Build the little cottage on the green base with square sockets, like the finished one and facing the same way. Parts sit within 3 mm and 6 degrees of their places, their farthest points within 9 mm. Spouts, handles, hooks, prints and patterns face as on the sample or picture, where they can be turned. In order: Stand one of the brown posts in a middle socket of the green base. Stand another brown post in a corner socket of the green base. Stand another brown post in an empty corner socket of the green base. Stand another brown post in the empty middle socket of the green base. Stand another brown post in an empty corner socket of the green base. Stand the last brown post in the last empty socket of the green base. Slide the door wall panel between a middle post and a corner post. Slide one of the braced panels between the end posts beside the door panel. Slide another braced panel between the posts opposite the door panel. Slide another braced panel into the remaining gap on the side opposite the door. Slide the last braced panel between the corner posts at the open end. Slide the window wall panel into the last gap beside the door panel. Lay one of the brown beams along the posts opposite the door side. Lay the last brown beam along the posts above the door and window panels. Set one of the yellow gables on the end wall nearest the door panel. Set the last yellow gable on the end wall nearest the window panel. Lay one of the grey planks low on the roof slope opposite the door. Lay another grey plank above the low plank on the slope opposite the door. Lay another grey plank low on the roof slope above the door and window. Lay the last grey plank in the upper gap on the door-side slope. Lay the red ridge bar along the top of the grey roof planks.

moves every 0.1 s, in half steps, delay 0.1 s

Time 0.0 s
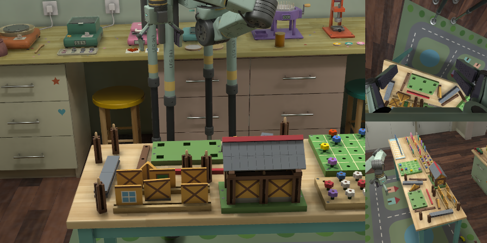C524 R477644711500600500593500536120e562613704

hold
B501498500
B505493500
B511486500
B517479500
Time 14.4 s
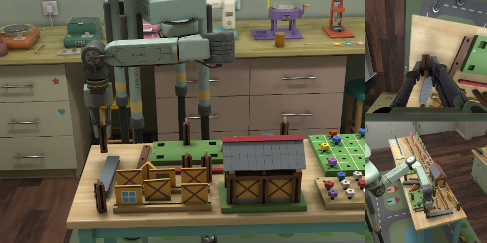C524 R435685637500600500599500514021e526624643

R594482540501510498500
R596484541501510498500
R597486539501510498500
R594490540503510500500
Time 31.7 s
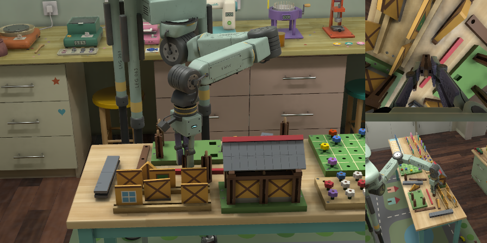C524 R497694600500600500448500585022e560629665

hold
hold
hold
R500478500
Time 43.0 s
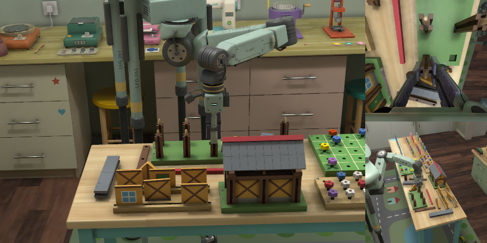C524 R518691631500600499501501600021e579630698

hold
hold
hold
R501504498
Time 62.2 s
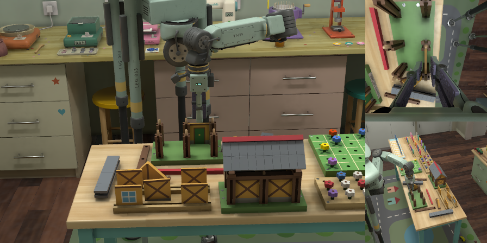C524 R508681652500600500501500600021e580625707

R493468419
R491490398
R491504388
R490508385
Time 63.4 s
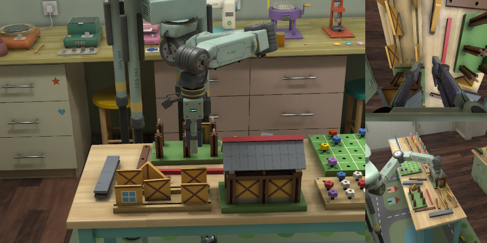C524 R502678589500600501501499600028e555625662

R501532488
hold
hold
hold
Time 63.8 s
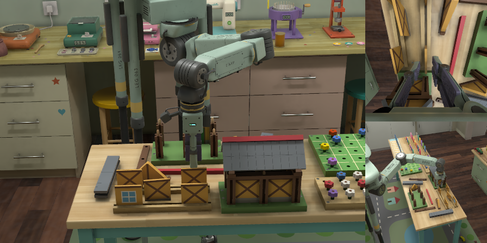C524 R502685585500600500501500600028e554629659

R500522500500498500500
R500540500500496500485
R500546500
R498534499
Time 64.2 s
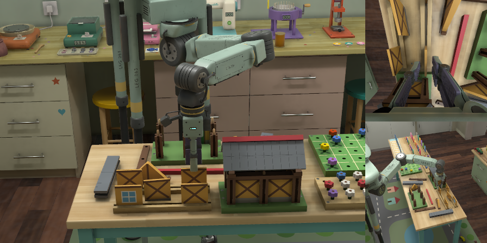C524 R502689585500600500500500600028e554631659

R500520500
R500508500
hold
R500500500500500500487
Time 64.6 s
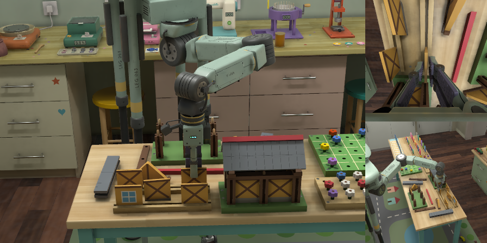C524 R502694585500600500500500600013e555633658

hold
hold
hold
hold
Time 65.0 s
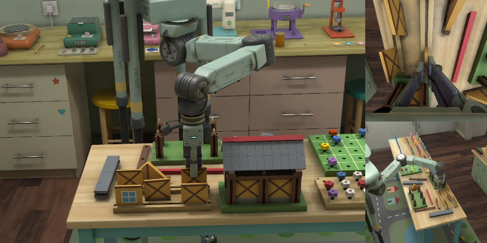C524 R502694585500600500500500600006e555633658

hold
hold
hold
R500480500
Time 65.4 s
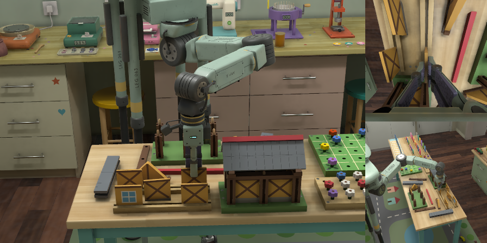C524 R502694585500600500500500600005e555633658

R500460503
R504438515
R508430530500496500500
R510446534500484500500
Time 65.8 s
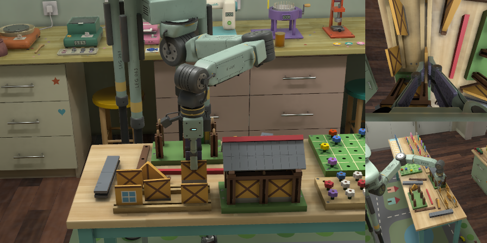C524 R502686586500600500500500600005e555629660

R510468531502472501500
R509482529502464501500
R508482530502462501500
R511480537500462500500
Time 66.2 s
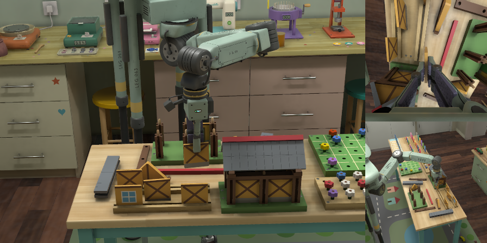C524 R504678593499600500482500598005e558624665

R512478542500462500500
R514476546503462500500
R514476549503462500500
R514476549502460501500
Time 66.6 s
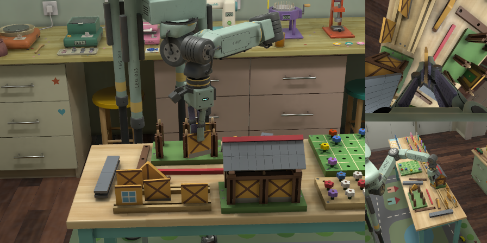C524 R507673601500600500455500590005e563619673

R513476548500460500500e521492539
R514474546500462500500e523508533
R515476548502462501500e521500537
R515476548502462501500e516484543
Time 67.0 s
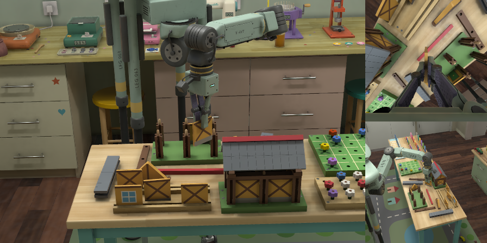C524 R510668612500600499432500573005e567617681

R513476548503462500500
R513476548503462500500
R513476548502462501500e514494542
R513478544500462500500e517510534
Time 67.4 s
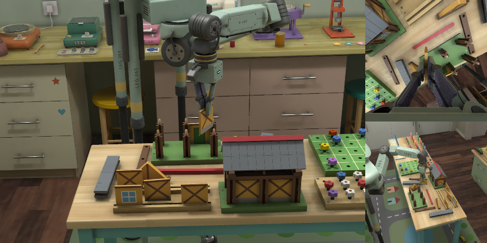C524 R513663622500600500414500551005e570612691

R512482538500462500500e514506532
R509488533503462500500
R508490530503462500500
R507494525500462500500e503490527
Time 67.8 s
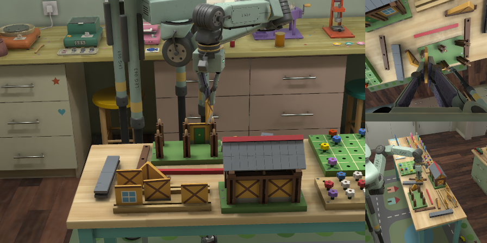C524 R515659630500600500403500525005e573612698

R508500523500464500500e512516518
R511522537502476501500e520532527
R514546546e524536539
R509554536e520530534
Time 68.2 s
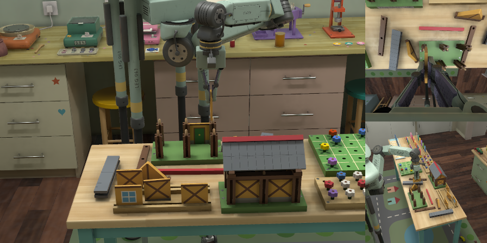C524 R517660636499600500400499501005e575614704

R504546512500500500500e511522512
R499526502
R500510500
hold
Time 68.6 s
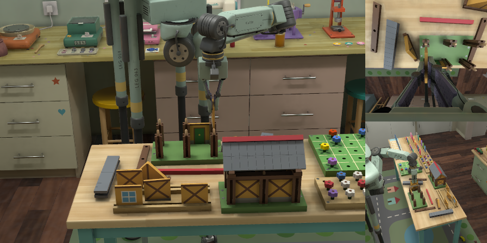C524 R518669641499600500400499500005e578619708

hold
R501504498
R501508498498502499500
R500512500
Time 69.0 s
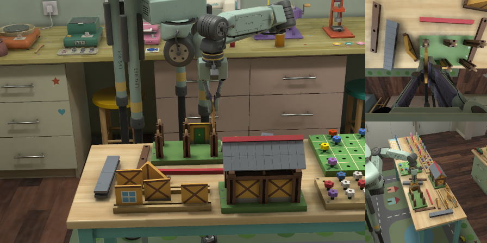C524 R519670641499600500400499500005e578619708

R500518500
R500528500
R500540500
R500552500
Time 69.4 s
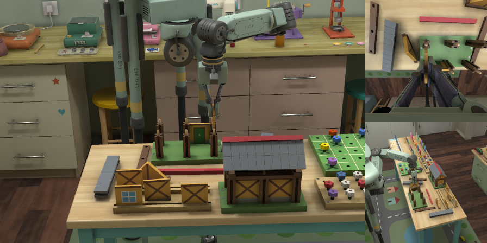C524 R519674641500600500400500501005e579621708

R500560500
R500556500
R500546500
R500532500
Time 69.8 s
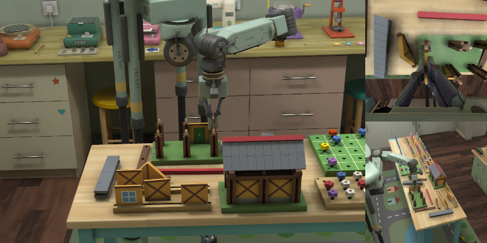C524 R519686641500600500400500501005e580626707

R500520500
R500510500
hold
hold
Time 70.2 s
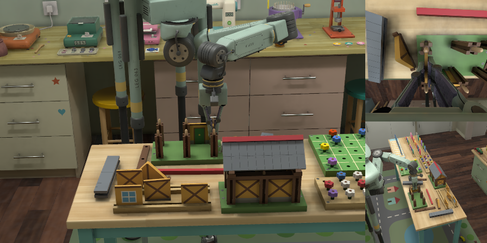C524 R519690641500600500400500501005e581628707

R500500500500500500514
hold
hold
hold
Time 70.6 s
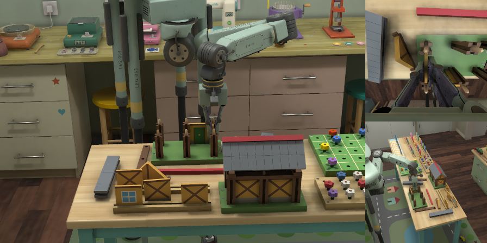C524 R519690641500600500400500501013e581628707

hold
hold
hold
R500482500
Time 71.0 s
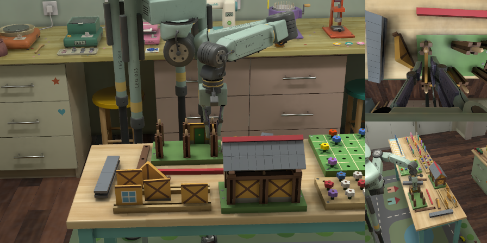C524 R519690641500600500400500501020e581628707

R500462500
R500450500
R500448497
R497444483
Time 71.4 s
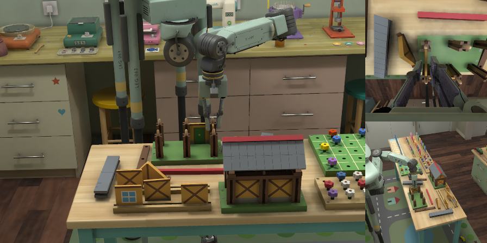C524 R519682641500600499400500501020e580625708

R493446468501502498508
R492464460501514498500
R492486460502526501500
R493498458500534500500
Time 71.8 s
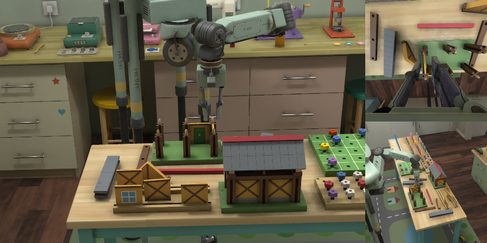C524 R517673634500600500400500508028e577620702

R491500454500538500500
R487502449500538500500
R487504442500536500500
R488504438498536499500
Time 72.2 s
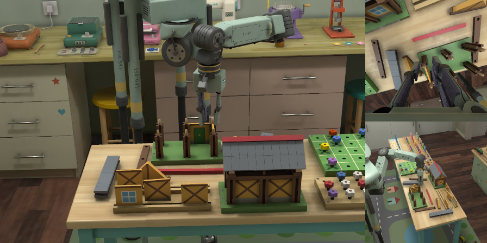C524 R515673624500600501406500534028e575622692

R487504435498538499500e480520445
R486502436500538500500
R487504435500538500500
R487504435498538499500
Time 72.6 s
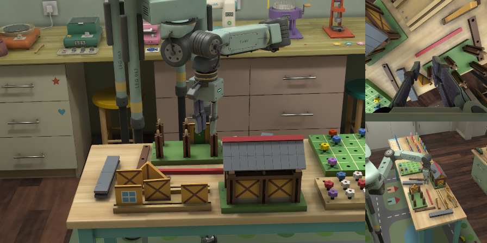C524 R512674611500600501419499558028e570626680

R484504435497538500500
R486502436499536502500
R486502436500536500500
R487504435498538499500
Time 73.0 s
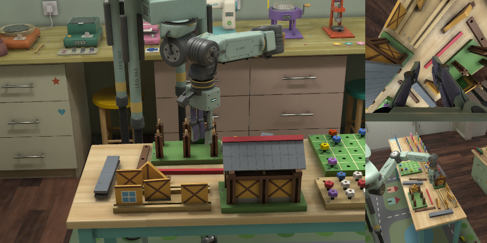C524 R509675597500600501438499578028e563628669

R486504436498538499500
R488502438497538500500
R488502438497536500500
R488504440498536499500
